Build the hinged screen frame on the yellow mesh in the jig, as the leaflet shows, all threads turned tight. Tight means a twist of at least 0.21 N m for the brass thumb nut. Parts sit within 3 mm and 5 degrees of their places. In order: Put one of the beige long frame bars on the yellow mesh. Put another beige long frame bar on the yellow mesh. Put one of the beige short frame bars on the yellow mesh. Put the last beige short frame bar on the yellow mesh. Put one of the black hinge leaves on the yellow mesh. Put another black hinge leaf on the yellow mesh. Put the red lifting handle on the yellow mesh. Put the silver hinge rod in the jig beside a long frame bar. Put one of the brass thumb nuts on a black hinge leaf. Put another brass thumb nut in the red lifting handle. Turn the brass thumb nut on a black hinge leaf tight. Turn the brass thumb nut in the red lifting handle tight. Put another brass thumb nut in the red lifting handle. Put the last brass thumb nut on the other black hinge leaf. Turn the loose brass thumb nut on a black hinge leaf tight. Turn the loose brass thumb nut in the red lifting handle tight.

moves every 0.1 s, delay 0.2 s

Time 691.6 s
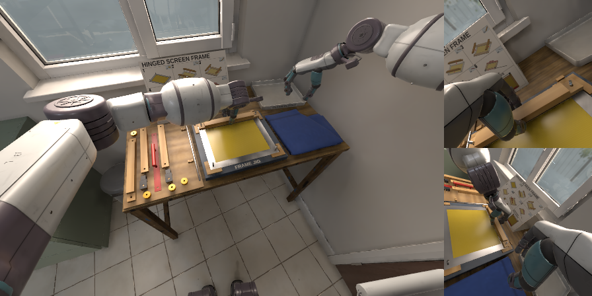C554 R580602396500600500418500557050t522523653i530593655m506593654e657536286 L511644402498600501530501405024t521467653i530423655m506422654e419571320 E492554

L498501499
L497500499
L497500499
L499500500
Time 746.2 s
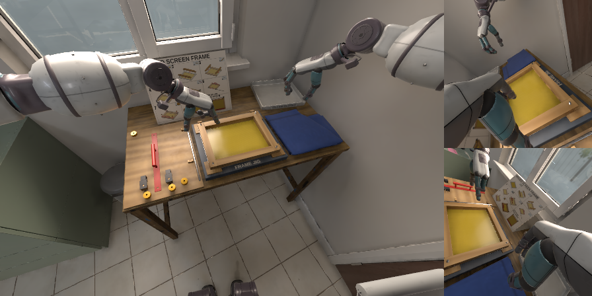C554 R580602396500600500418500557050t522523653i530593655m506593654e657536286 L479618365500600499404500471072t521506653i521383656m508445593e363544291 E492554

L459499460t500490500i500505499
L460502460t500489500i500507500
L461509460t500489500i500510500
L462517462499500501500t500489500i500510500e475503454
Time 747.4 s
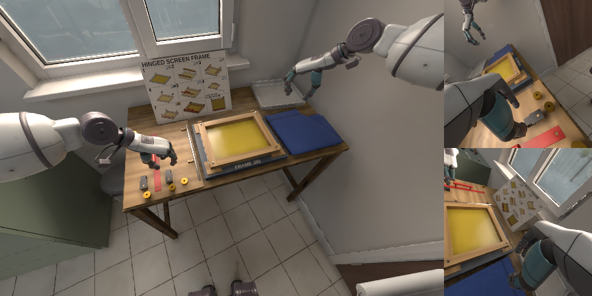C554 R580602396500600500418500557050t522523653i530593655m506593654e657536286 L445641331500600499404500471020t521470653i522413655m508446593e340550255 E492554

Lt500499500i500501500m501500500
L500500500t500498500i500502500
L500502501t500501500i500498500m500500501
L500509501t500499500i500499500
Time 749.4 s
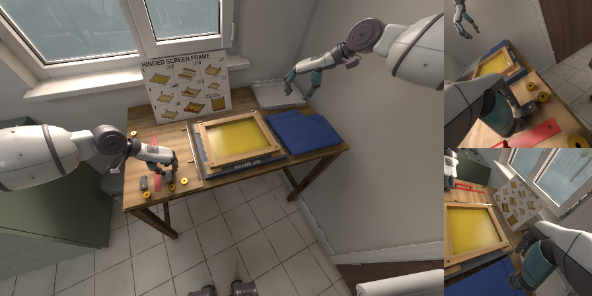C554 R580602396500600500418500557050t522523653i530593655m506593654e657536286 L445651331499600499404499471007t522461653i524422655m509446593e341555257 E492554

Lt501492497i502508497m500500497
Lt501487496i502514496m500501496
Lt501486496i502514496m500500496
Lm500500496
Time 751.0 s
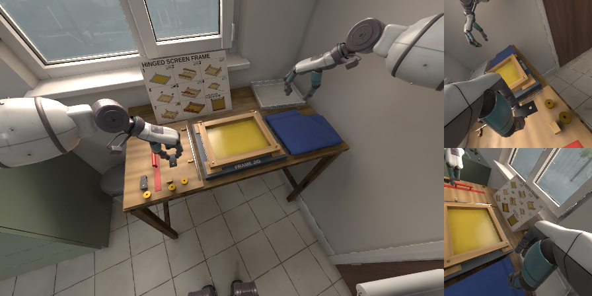C554 R580602396500600500418500557050t522523653i530593655m506593654e657536286 L457632342499600499404499471004t521459653i524425654m509445579e347548269 E492554

L541498538e533502545
L541499538501500499500e535504543
L541500538e536504540
L541501538e538504539
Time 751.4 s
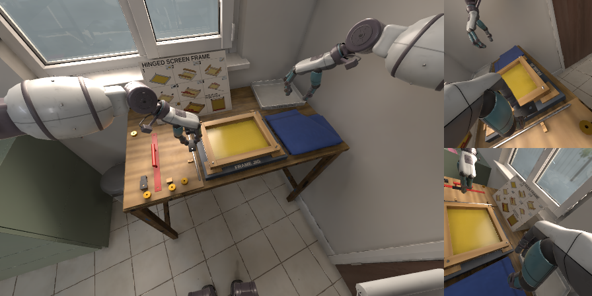C554 R580602396500600500418500557050t522523653i530593655m506593654e657536286 L472631356499600498404498472004t521459653i524425654m509444579e357549284 E492554

L541500538e540504536
L541501538e542506534
L541499539e543505532
L541501538e544506530
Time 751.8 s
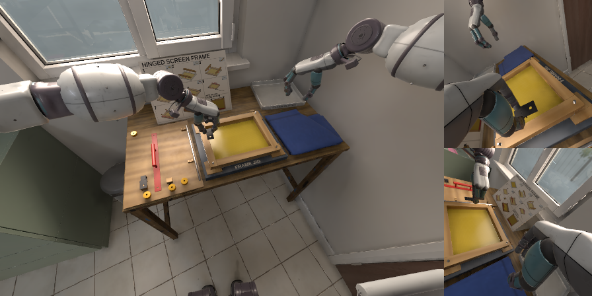C554 R580602396500600500418500557050t522523653i530593655m506593654e657536286 L491631374499600498404499472004t521459653i524425654m509444579e377551304 E492554

L541501538501500500500e546506528
L541500538e549506526
L541500538e551506524
L541500538e553506521
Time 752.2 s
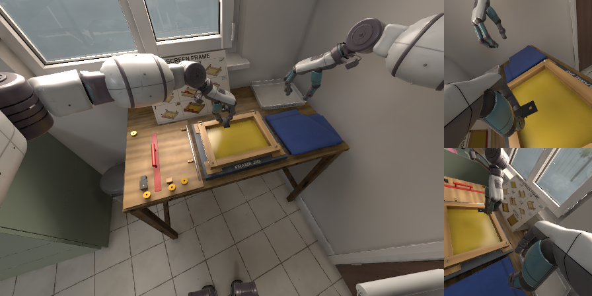C554 R580602396500600500418500557050t522523653i530593655m506593654e657536286 L507630387499600498404499472004t521459653i524425654m509444579e392553313 E492554

L540501538e556507519
L540502539e559507517
L540504539e563508514
L539506537e566509511
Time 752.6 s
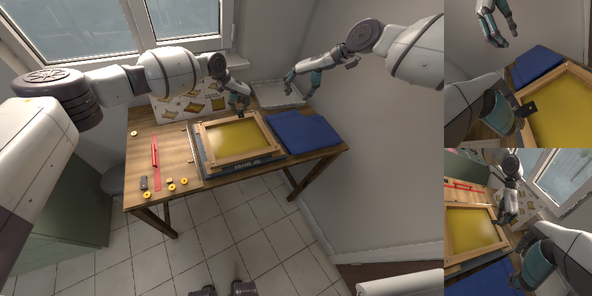C554 R580602396500600500418500557050t522523653i530593655m506593654e657536286 L524631403500600498404499472004t521459653i524425654m509444579e415556322 E492554

L535508534e567508506
L526513526
L515519515
L506517507
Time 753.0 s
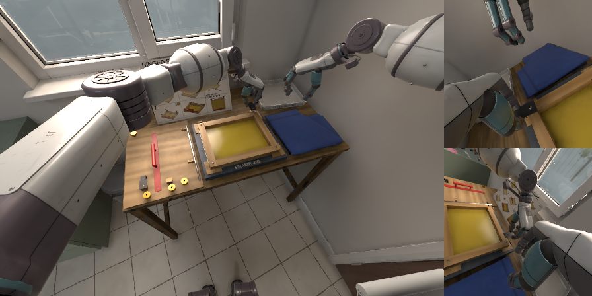C554 R580602396500600500418500557050t522523653i530593655m506593654e657536286 L541634419500600498404499472004t521459653i524425654m509444579e449561327 E492554

L500510503
hold
hold
hold
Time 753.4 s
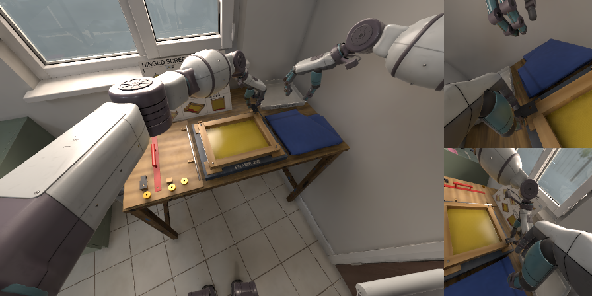C554 R580602396500600500418500557050t522523653i530593655m506593654e657536286 L543638421500600499404500472004t521459653i524425654m509444579e455563326 E492554

hold
L500500500499498500500
L500500500497497499500t503486496
L500500500496496498500
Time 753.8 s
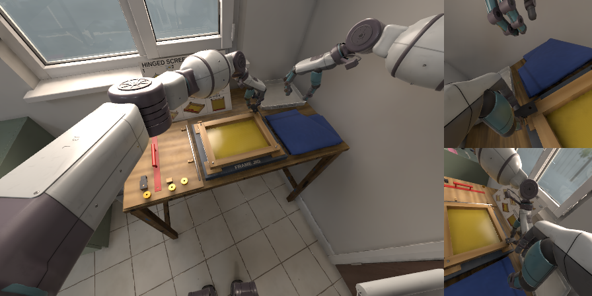C554 R580602396500600500418500557050t522523653i530593655m506593654e657536286 L543638421500600499404500472004t521459653i524425654m509444579e454564326 E492554

L501501500496496498500
L500503500
L500506500499499500500
L500505500
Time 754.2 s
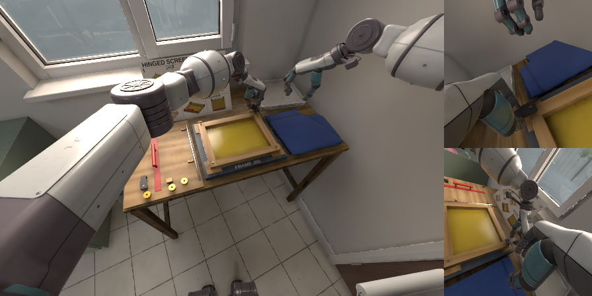C554 R580602396500600500418500557050t522523653i530593655m506593654e657536286 L543638421502600494406500466004t522459653i524425654m509444579e455564326 E492554

hold
hold
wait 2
L499500500500501500500
L499501499500502501500
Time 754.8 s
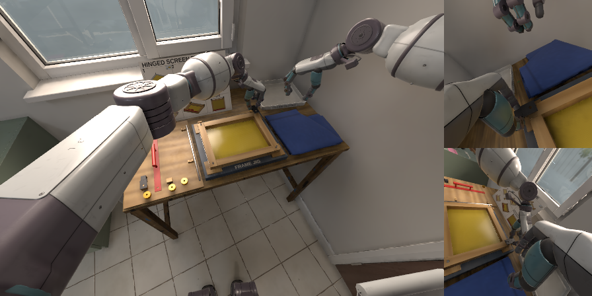C554 R580602396500600500418500557050t522523653i530593655m506593654e657536286 L543640421502600494406500466004t522459653i524425654m509444579e456565326 E492554

L499502499
L500503500
L500503501
hold
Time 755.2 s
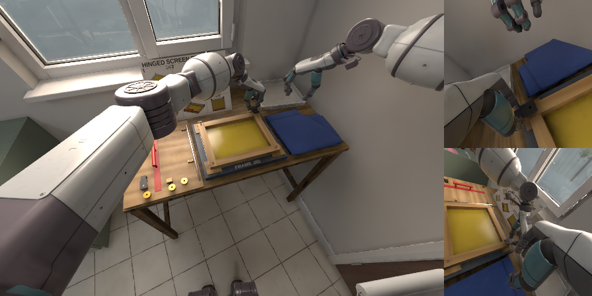C554 R580602396500600500418500557050t522523653i530593655m506593654e657536286 L543641420501600494405499468004t522459653i524425654m509444579e457565326 E492554

hold
L499500500
hold
L499501499
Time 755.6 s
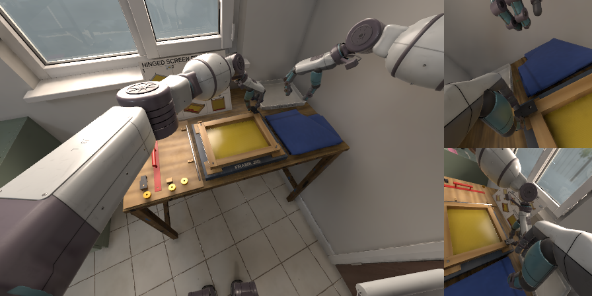C554 R580602396500600500418500557050t522523653i530593655m506593654e657536286 L543641421501600494405499468004t522459653i524425654m509444579e458565326 E492554

L501501498
hold
hold
L501500500
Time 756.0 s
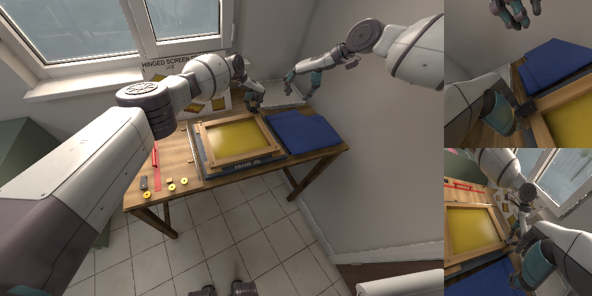C554 R580602396500600500418500557050t522523653i530593655m506593654e657536286 L543642420501600494405499468004t522459653i524425654m509444579e457566326 E492554

L501500501
hold
L500501501
L500502500
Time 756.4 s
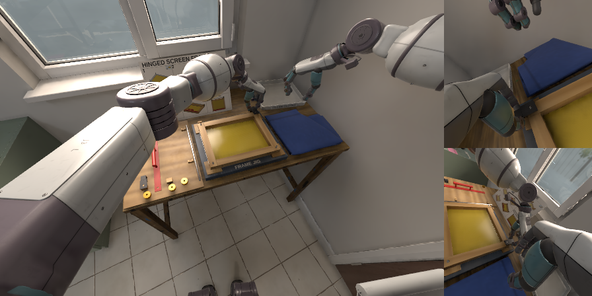C554 R580602396500600500418500557050t522523653i530593655m506593654e657536286 L543642420501600494405499468004t522459653i524425654m509444579e458566325 E492554

L499503500
L499503500
L500504500
L500504500
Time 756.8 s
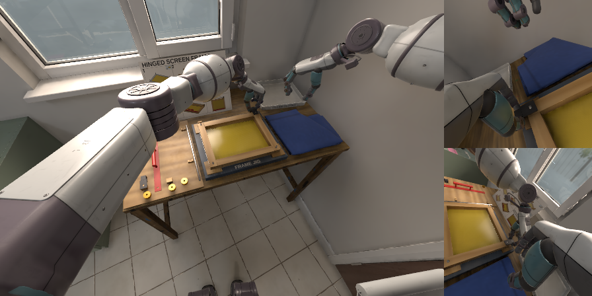C554 R580602396500600500418500557050t522523653i530593655m506593654e657536286 L543643420501600494405499468004t522459653i524425654m509444579e458566325 E492554

L500503500
hold
hold
hold
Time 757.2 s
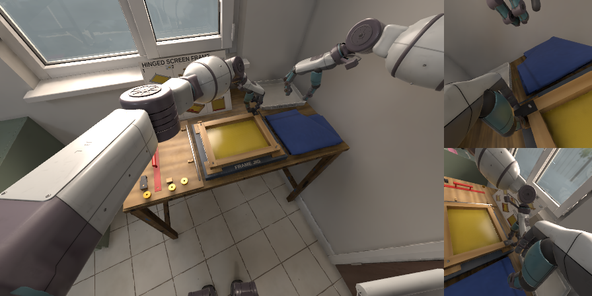C554 R580602396500600500418500557050t522523653i530593655m506593654e657536286 L543644420501600494405499468004t522459653i524425654m509444579e459567325 E492554

Lt501493498i501507498
Lt500501500i500501500
Li500499500
hold
Lt500501500i500499500
Li500499500
Lt500505500i499495500m500500501
Lt500507500i499493500m500499504
Lm500500506
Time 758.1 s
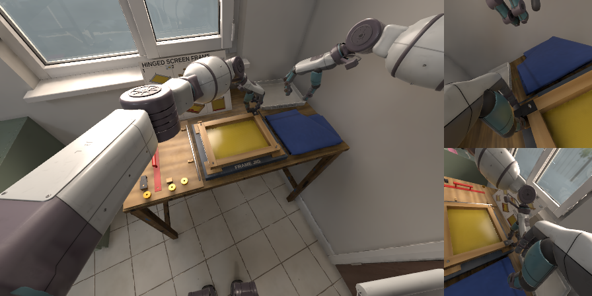C554 R580602396500600500418500557050t522523653i530593655m506593654e657536286 L543644420501600494405499468007t522461653i524423655m509445579e459567325 E492554

Lm500501510
hold
Lm500499504
Lm500500503
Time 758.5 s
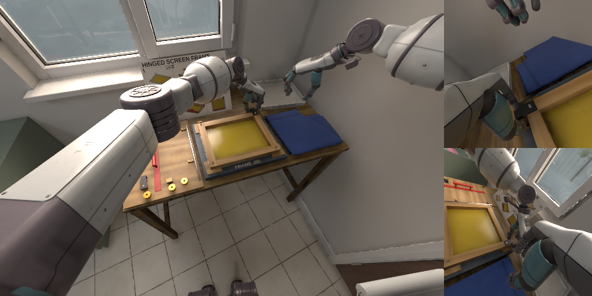C554 R580602396500600500418500557050t522523653i530593655m506593654e657536286 L543644420501600494405499468017t522468653i523416655m509445586e459567325 E492554

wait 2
Lm500500502
L500493500
L500480500
L494471496i500499500e473482506
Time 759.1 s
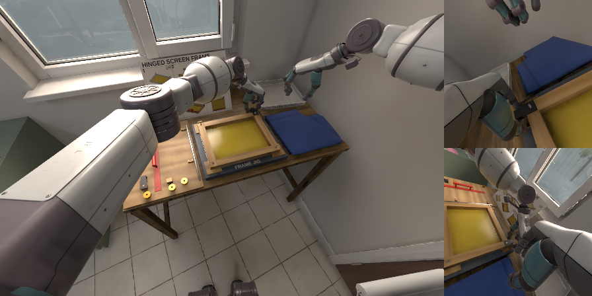C554 R580602396500600500418500557050t522523653i530593655m506593654e657536286 L543644420501600494405499468017t522468653i523416655m509446592e459567325 E492554

L484470488e453481505
L471477478t500501501e437485501
L462485470500501499500e428489495
L457493466e428492490
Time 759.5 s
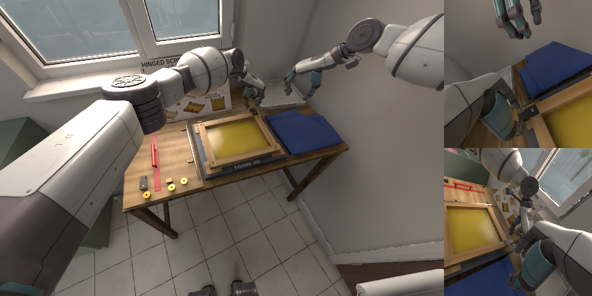C554 R580602396500600500418500557050t522523653i530593655m506593654e657536286 L538633417500600494405498468018t522468653i523415655m509445593e441559327 E492554

L456499464e432496486
L456499464500501500500e437495483
L456500464e441495480
L455500464e445496478
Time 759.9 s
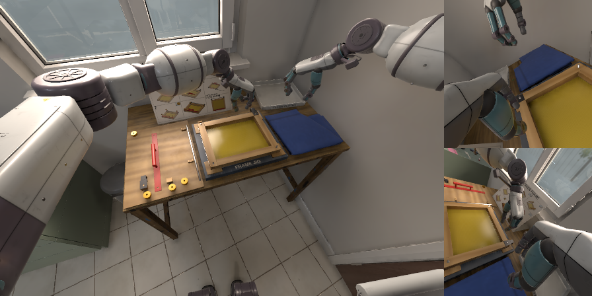C554 R580602396500600500418500557050t522523653i530593655m506593654e658536286 L524630405501600495405499468019t521469654i523415655m509445593e419557323 E492554

L455501464e448497476
L455501465e450496473
L455501465499501500500e452496472
L456501465e453496469
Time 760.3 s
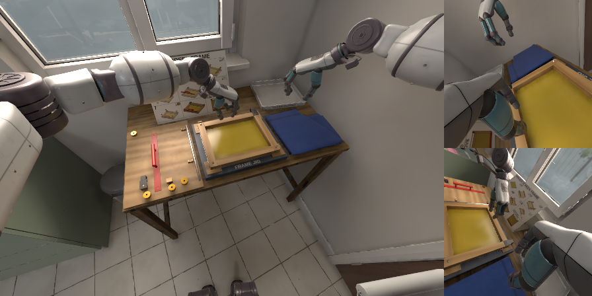C554 R580602396500600500418500557050t522523653i530593655m506593654e657536286 L505630390500600496405499469019t521469654i523415655m509445593e395554315 E492554

L456501464e455497467
L455499465500500500500e457495465
L455501464e459496463
L455501464500501500500e461497461
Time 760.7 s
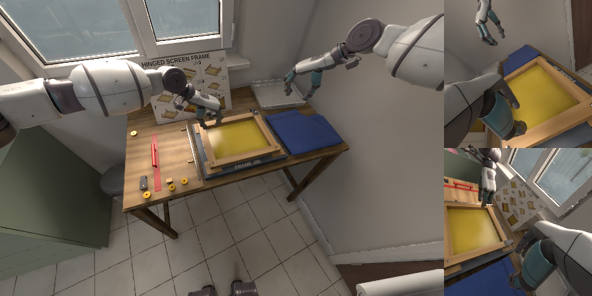C554 R580602396500600500418500557050t522523653i530593655m506593654e657536286 L485630374501600497405500469019t521469654i523415655m509445593e371552298 E492554

L455500465e463498459
L455501465e465497458
L456501465499500501500e468496457
L456501465e470496455
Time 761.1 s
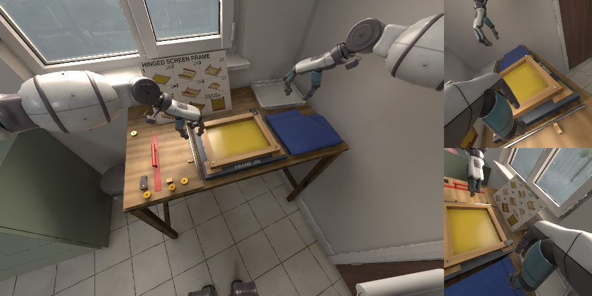C554 R580602396500600500418500557050t522523653i530593655m506593654e657536286 L468630361501600498405500470019t521469654i523415655m509445593e359551285 E492554

L455500465500501501500e471495452
L455502464e473496451
L455501465e476495450
L456503465e479494450
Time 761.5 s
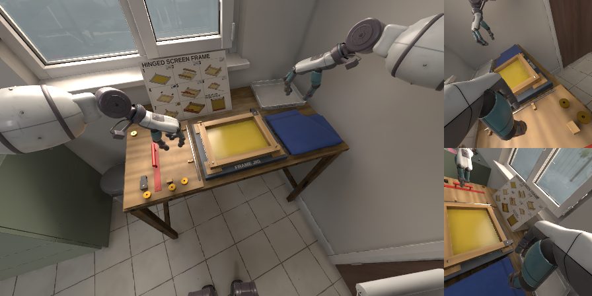C554 R580602396500600500418500557050t522523653i530593655m506593654e657536286 L450631346500600498404500471019t521469654i523415655m509445593e345549266 E492554

L456507466500500500500
L460514469
L466521474
L477526482500501501500
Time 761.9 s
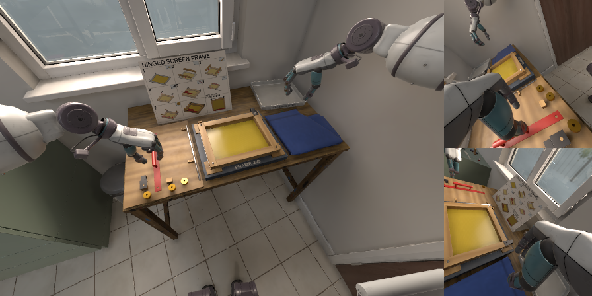C554 R580602396500600500418500557050t522523653i530593655m506593654e657536286 L432632332500600499404500471019t521469654i523415655m509445593e336547245 E492554

L488527491
L497520498
L500510501
hold
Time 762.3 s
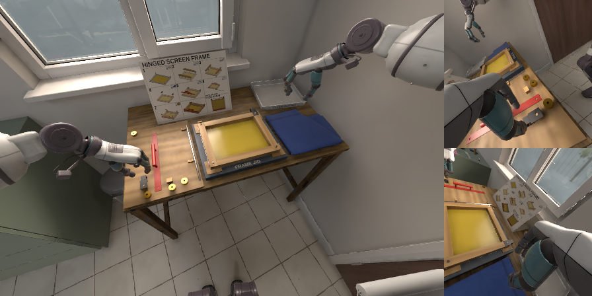C554 R580602396500600500418500557050t522523653i530593655m506593654e657536286 L421643324500600499404500472019t521469654i523415655m509445593e334549235 E492554

hold
hold
L500508499
L501516499
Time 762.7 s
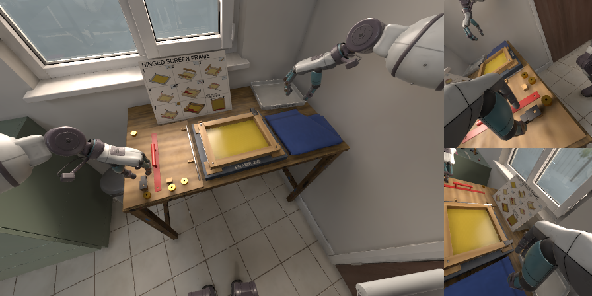C554 R580602396500600500418500557050t522523653i530593655m506593654e657536286 L421644324500600499404500472019t521469654i523415655m509445593e334550235 E492554

L501520499e502503507
L500516500
L500509501
L500503500
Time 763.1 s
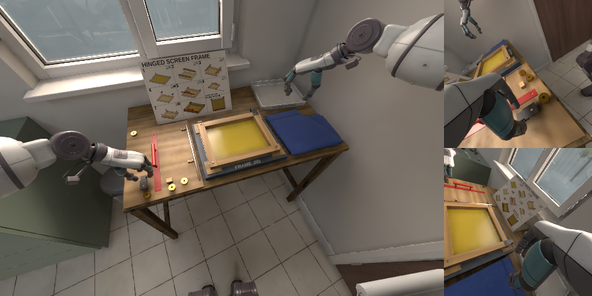C554 R580602396500600500418500557050t522523653i530593655m506593654e657536286 L421650323500600499404500472019t521469654i523415655m509445593e334551237 E492554

hold
Lt500496499i500502500
Lt500493499i500505500
hold
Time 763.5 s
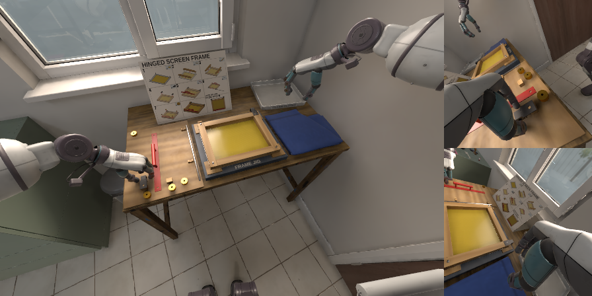C554 R580602396500600500418500557050t522523653i530593655m506593654e657536286 L421652323500600499404500472019t522469654i523415655m509445593e334551237 E492554

Lt500496500i501505500
Lt500497500i501505500
Li501505500
Lt499497500i500505500
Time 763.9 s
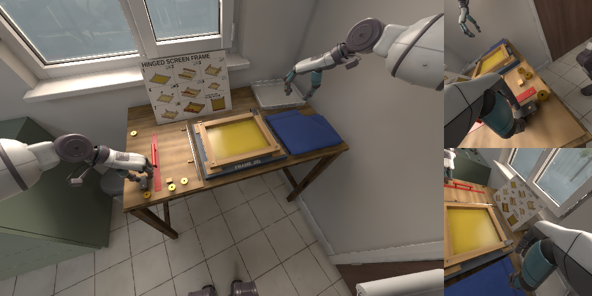C554 R580602396500600500418500557050t522523653i530593655m506593654e657536286 L421652323500600499404500472010t522463653i523420655m509445593e334551237 E492554

Lt499500500i500501500
Lt500496499i500505498m500500499
Lt502490497i502510496m500501496
Lt502485495i502515495
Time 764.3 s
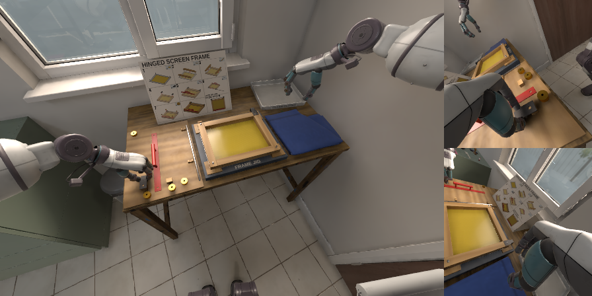C554 R580602396500600500418500557050t522523653i530593655m506593654e657536286 L421651324500600499404500472007t521461653i524424655m509445593e334551237 E492554

Lt502486496i502513496m500500496
Lm500500496
Lm500500496
Lm500500496
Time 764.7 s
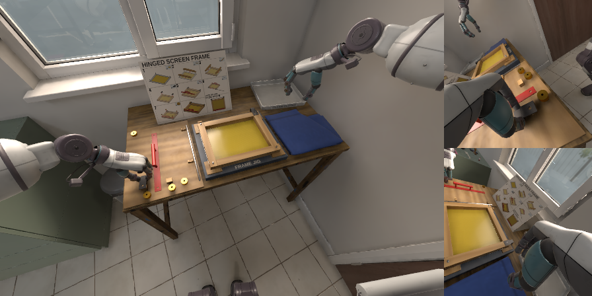C554 R580602396500600500418500557050t522523653i530593655m506593654e657536286 L421652323500600499404500472004t521460652i524426654m509446589e334551237 E492554

L500498500
L500488500m500500496
L501476501
L505465507m500500496
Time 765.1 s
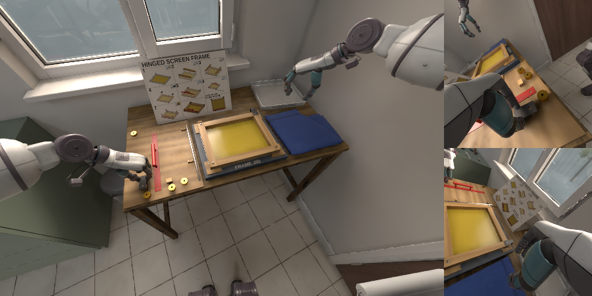C554 R580602396500600500418500557050t522523653i530593655m506593654e657536286 L421651323500600499404500472004t521460653i524426654m509446584e334551237 E492554

L510462514
L518466526
L525475535m500498498e510496538
L529484543
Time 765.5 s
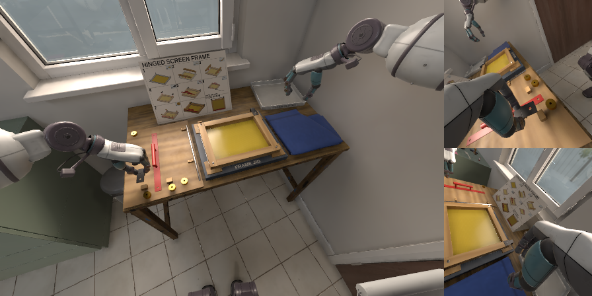C554 R580602396500600500418500557050t522523653i530593655m506593654e657536287 L424637328500600500404500472004t521460653i524426654m509446580e335548240 E492554

L530491545
L530496545
L530498544e523504547
L530499544e525503546
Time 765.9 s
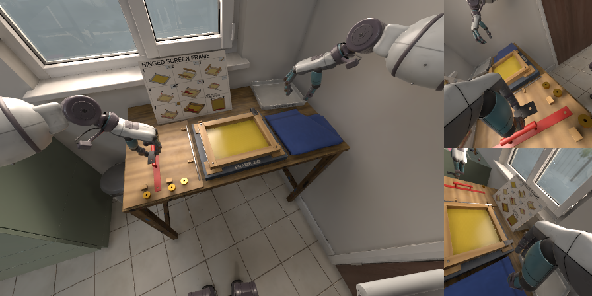C554 R580602396500600500418500557050t522523653i530593655m506593654e657536286 L436631345499600499404499472005t521460653i524426654m509444578e342549260 E492554

L531499545e527503545
L531501544e529505543
L530500545e531505541
L530500545e533505540
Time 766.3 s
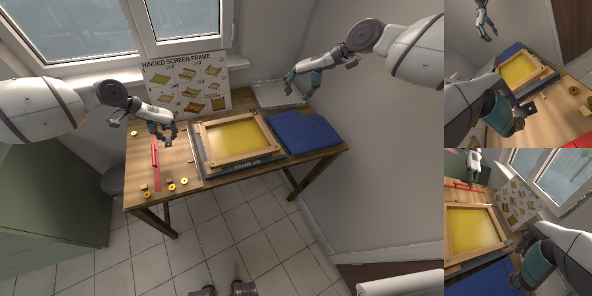C554 R580602396500600500418500557050t522523653i530593655m506593654e657536286 L447630361499600498404499472005t521460653i524426654m509444578e350550275 E492554

L530502544e535505539
L530503544e537506537
L529504544501500500500e538507534
L527508539e537509530
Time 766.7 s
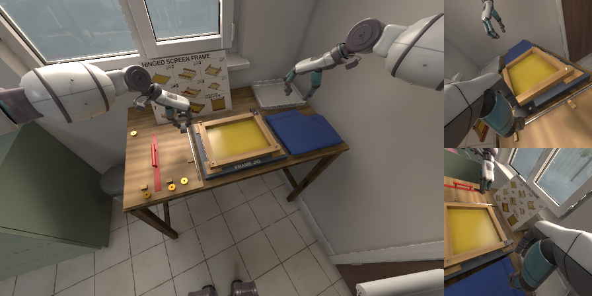C554 R580602396500600500418500557050t522523653i530593655m506593654e657536286 L460631380499600498404499472005t521460653i524426654m509444578e365552292 E492554

L523511533e534510525
L514515523e524510516
L507518512
L501514503
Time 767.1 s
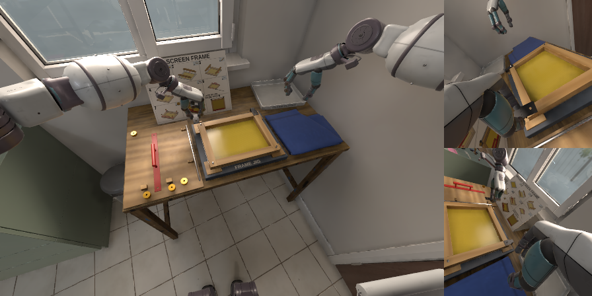C554 R580602396500600500418500557050t522523653i530593655m506593654e657536286 L472633396500600498404499472005t521460653i524426654m509444578e380556305 E492554

hold
hold
hold
L500501500
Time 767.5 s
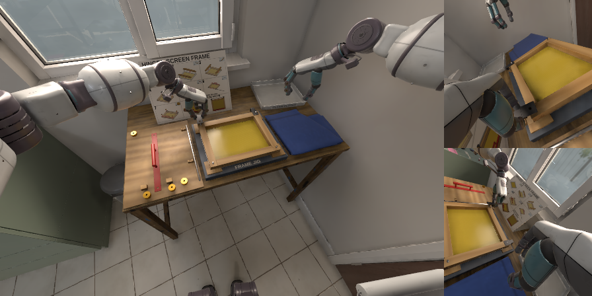C554 R580602396500600500418500557050t522523653i530593655m506593654e657536286 L474638400500600499404499472005t521460653i524426654m509444578e384559307 E492554

hold
hold
L500500500
hold
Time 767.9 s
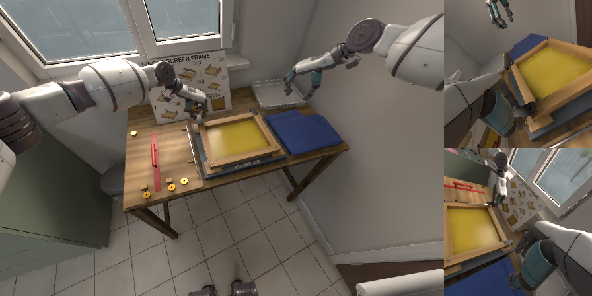C554 R580602396500600500418500557050t522523653i530593655m506593654e657536286 L473638400499600499404499472005t521460653i524426654m509444578e384559307 E492554

hold
L500500500499498499500
L500500500497497499500
L499500500496496499500
L500500500497496499500
L500504500498497499500t503486496i502512497
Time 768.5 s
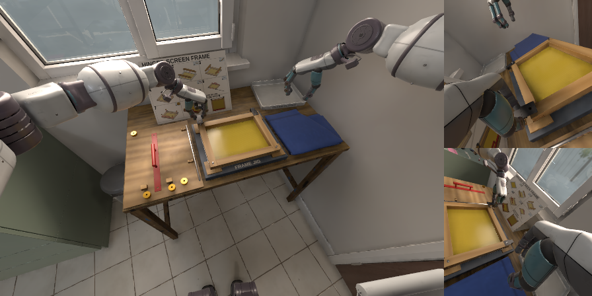C554 R580602396500600500418500557050t522523653i530593655m506593654e657536286 L473638400500600497405499470005t521460653i524426654m509444578e384559307 E492554

L500506500
L500505500
hold
hold
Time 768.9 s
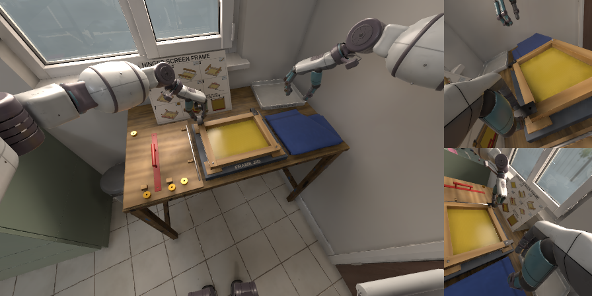C554 R580602396500600500418500557050t522523653i530593655m506593654e657536286 L474640400502600494406500466005t522460653i524425655m509444578e385560307 E492554

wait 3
L500499499
hold
hold
L500500500
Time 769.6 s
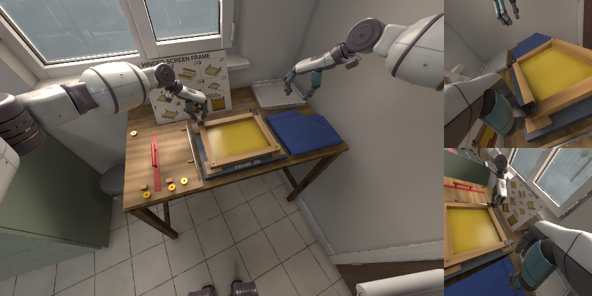C554 R580602396500600500418500557050t522523653i530593655m506593654e657536286 L474640399502600494406500466005t522460653i524425655m509444578e385560307 E492554

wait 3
L500501500499501501500
L500502500
L500503501500500501500
hold
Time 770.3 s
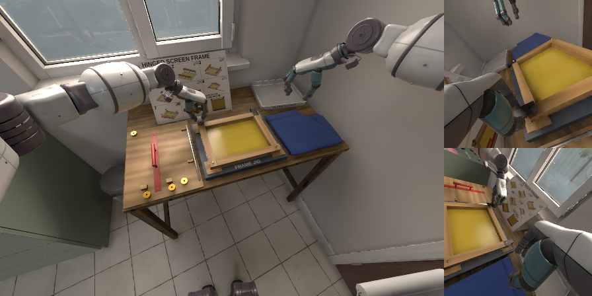C554 R580602396500600500418500557050t522523653i530593655m506593654e657536286 L474640399501600493406499467005t522460653i524425655m509444578e385560308 E492554

L500501501
hold
L499501500
L499501499
